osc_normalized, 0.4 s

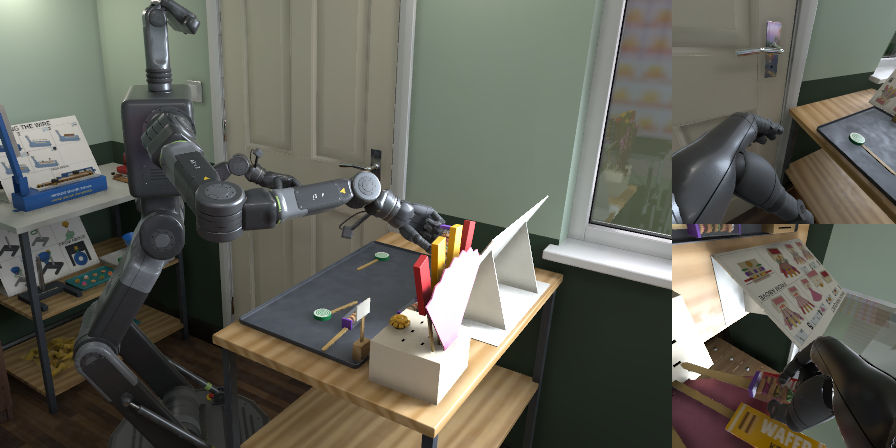R 572 -533 262, 53 -70 -49, 69 69 -23, 13, tips 15 26 124, 15 64 125, 6 43 70, -10 41 62, -21 40 56. L 382 223 140, 41 -58 -71, -87 -49 -10, 96, tips 15 12 123, 21 -106 124, 4 -106 125, -13 -107 122, -28 -104 102. Base. Camera 60 -1696 789, 22 91 -35, 97 -23 2

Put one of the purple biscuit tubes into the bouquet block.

[-0.002, -0.006, -0.018, 0.000, 0.000, 0.000, 1.00, 0.000, 0.000, 0.000, 0.000, 0.000, 0.000, 0.000, 0.000, 0.000, 0.000, 0.000, 0.000, 0.000, 0.000, 0.000, 0.000, 0.000, 0.000, 0.000, 0.000, 0.000, -1.00, 0.000, 0.000, 0.000, 0.000, 0.000, 0.000, 0.000, 0.000, 0.000, 0.000, 0.000, 0.000, 0.000, 0.000, 0.000, 0.000, 0.000, 0.000]
